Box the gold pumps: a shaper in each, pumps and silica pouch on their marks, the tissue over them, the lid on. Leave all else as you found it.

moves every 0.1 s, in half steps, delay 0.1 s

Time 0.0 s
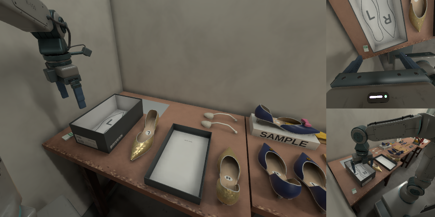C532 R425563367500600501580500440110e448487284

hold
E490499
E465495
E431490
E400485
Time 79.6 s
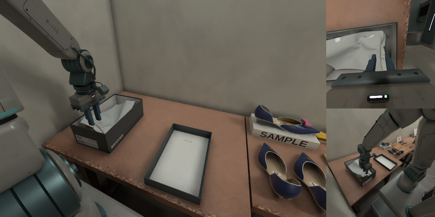C532 R436587371500600500462500408025e430466308

R542452505495500489500e509492484
R584476514491500480500e487508516
R608498521489500473500e472520541
R619508519488500472503
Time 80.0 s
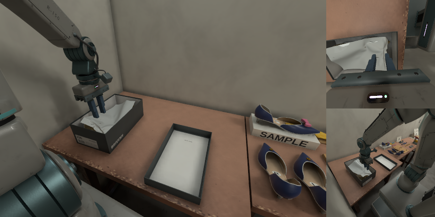C532 R448579373510599496462500408025e429467309

R620512518488498472500
R619512519488498472500
R620510518488500472500
R620510521487500470500
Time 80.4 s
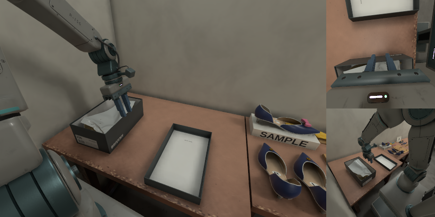C532 R473581377530595488462500407028e424474323

R620510521489498469500
R617510520490498471500
R617508520490498471500
R617510520490500471500
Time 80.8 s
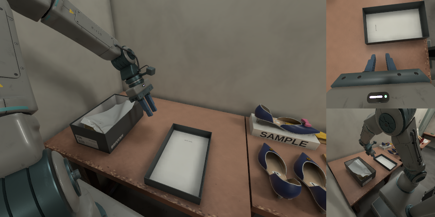C532 R498583382549585480463500407028e423486339

R614518520490500471500
R603528517490498475500
R568540512493498483500
R531546506
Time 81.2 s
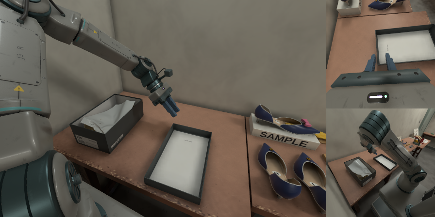C532 R521588386564572474463499407028e426501354

R507532503501498497500
R503514501
hold
R500502500
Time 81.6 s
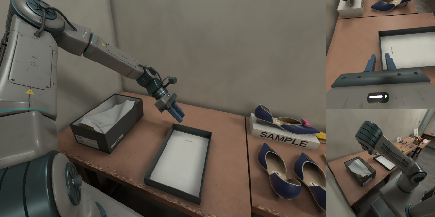C532 R523593386566571474463500407028e426505357

hold
hold
R517516496
R533534492
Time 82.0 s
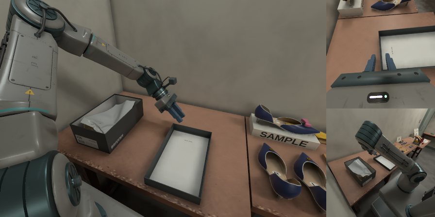C532 R524595386566571474464500407028e426505358

R544546487
R543546485
R539540486
R531532489
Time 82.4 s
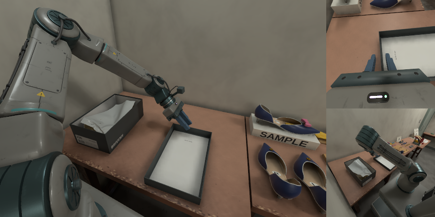C532 R534604383566571474463500407028e433511363

R519520492
R509510496
hold
hold
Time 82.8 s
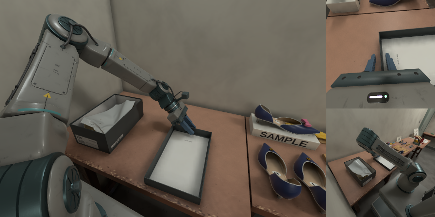C532 R536607382566571474463500407028e435513365

R500500500500500500495
hold
R500500500500500500495
hold
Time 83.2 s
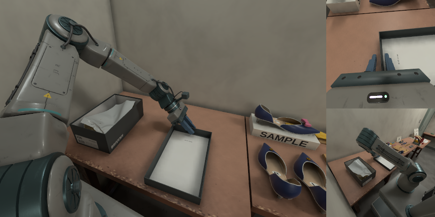C532 R536607382566571474463500407019e435513365

R500500500500500500495
hold
R500500500500500500496
hold
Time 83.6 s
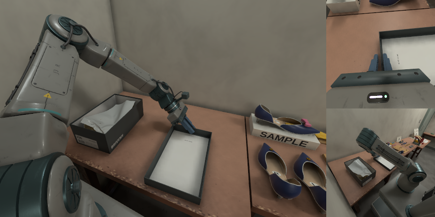C532 R536607382566571474463500407009e435513365

R500498500500500500497
hold
R502500499500500500497
hold
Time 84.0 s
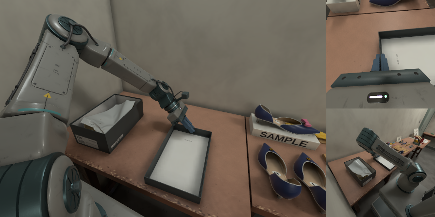C532 R536607382566571474464500407002e435513365

R499500498
R499500498500500500504
hold
hold
hold
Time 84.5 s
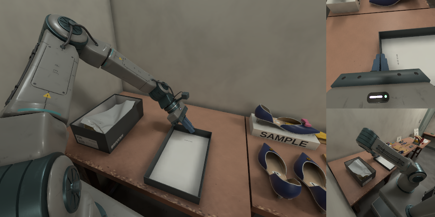C532 R536607382566571474463500407002e435513365

R500470500
R501440502499500503500
R501422502504500514500
R502422503511500527500
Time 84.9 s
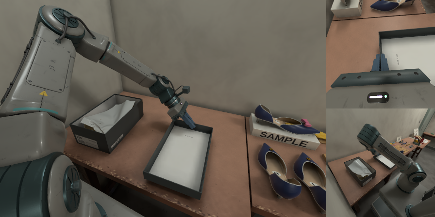C532 R536599382564572475464500407002e435509362

R505432504515500540500
R505446504519500550500
R506456506521500556500
R504458507521500556500
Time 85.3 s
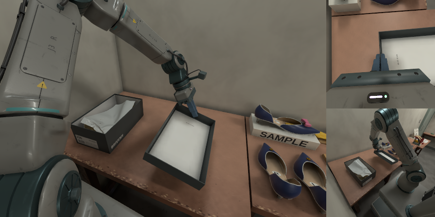C532 R537584383535593486464500407002e458484345

R504466509521500556500
R501476509523500556500
R503490508523500556500
R503498508522500558500
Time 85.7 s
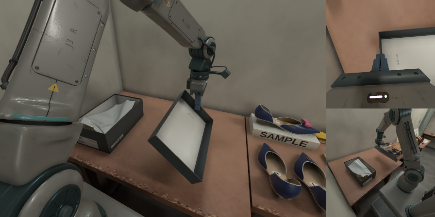C532 R538579384501600500464500407002e473480337

R503512508521500556500
R504520509521500556500
R503528508522500558500
R504530507521500556500
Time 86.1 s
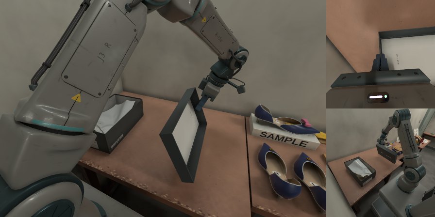C532 R539581386462591515464500407002e493486335

R505526504518502548500
R504518502515502536500
R501510502508500523500
R500506500
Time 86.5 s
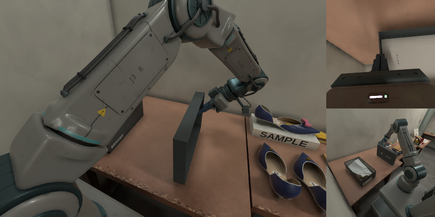C532 R540585387435572525464500407002e511500334

R500502500499500503500
hold
R500500500
hold
R500502500500500500490
R500512500
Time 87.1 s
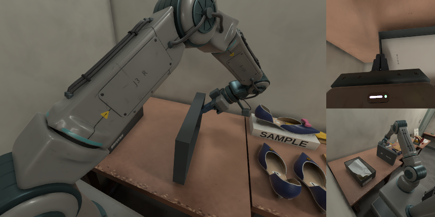C532 R540586387434571525464500407002e512501335

R499524498
R500524500
R500516500
R500510500
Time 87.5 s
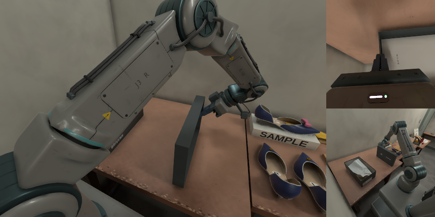C532 R540590387434571526464500407002e513503335

R499508498500500500526
hold
R500500500
hold
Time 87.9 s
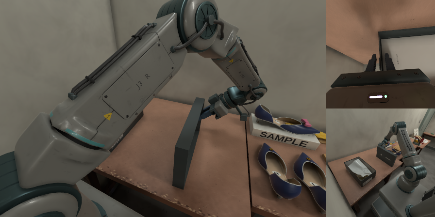C532 R540591387434571526464500407028e513503335

hold
hold
R520490491
R542476484
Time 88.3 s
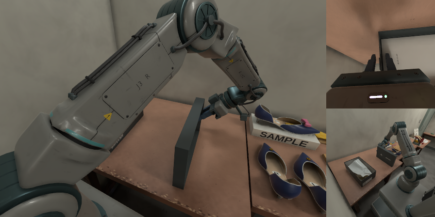C532 R541591386434571525464500407028e514503335

R552454480
R544432483
R523414487499496498500
R504408488499488496500e477466491
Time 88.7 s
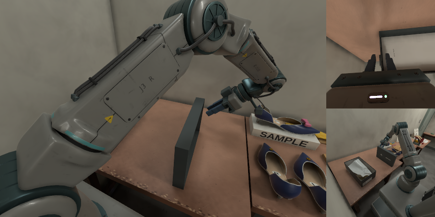C532 R550577382434571525465500406028e516502331

R484426480501472487500
R473452467502456477500
R470474460501448473500
R472484458501446473485
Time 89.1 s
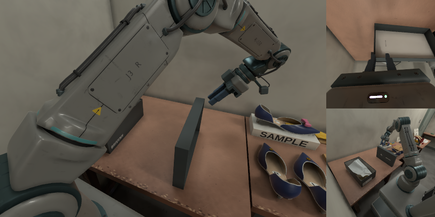C532 R546566377439579511487504401028e510495331

R472490458501446473500
R472492458504446473500
R472490461507446474500
R474490462509446474500
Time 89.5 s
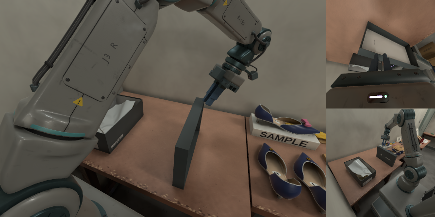C532 R540564368458590490532505405013e495482327

R475490463512446475500
R474490465513446477500
R473488467516446477500
R472488468517446479500
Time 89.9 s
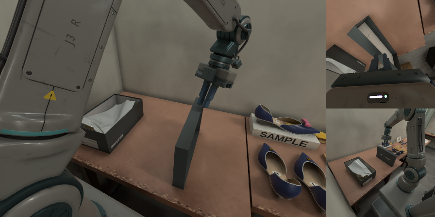C532 R534562360480597488567504426013e483471317

R473488467520446479500
R474488472519448482500
R477490477516458484500
R484492484512470489500
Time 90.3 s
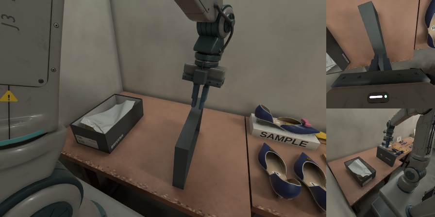C532 R529559354497600497590501456013e472463303

R492496491506482494500
R497498495503492498500
hold
R500500500500500500500
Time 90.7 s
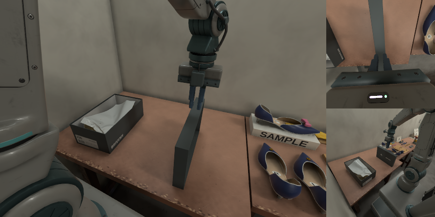C532 R528559353500600500593500464013e470462299

hold
hold
R499518498
R499534498
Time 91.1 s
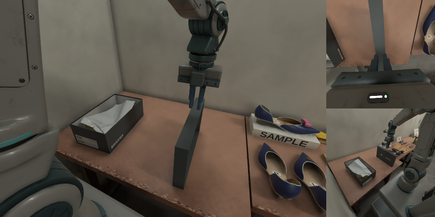C532 R528559353500600500593500464013e470462299

R498538501
R500532500
R500522500
R500512500
